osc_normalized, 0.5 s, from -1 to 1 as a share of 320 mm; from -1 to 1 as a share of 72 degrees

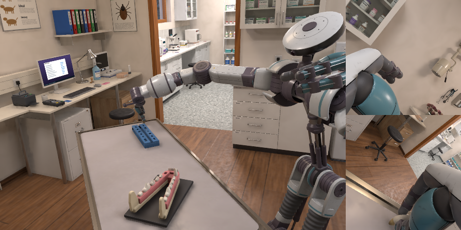R 693 -831 44, -27 -8 -96, -4 -99 10, 0, tips 21 42 153, 25 71 155, 9 54 89. L 548 583 599, 91 -35 -22, -39 -91 -17, 119, tips 21 14 152, 30 -130 154, 6 -130 154. Base. Camera 939 1098 740, -22 -92 -33, -97 25 -5

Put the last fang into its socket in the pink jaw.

[0.001, 0.000, 0.082, 0.000, 0.000, 0.000, 0.99, -0.001, 0.003, -0.001, -0.003, -0.003, 0.000, 0.000, 0.001, -0.019, 0.000, 0.000, 0.000, 0.000, 0.000, 0.000, -1.00, 0.000, 0.000, 0.000, 0.000, 0.000, 0.000, 0.000, 0.000, 0.000, 0.000, 0.000, 0.000]
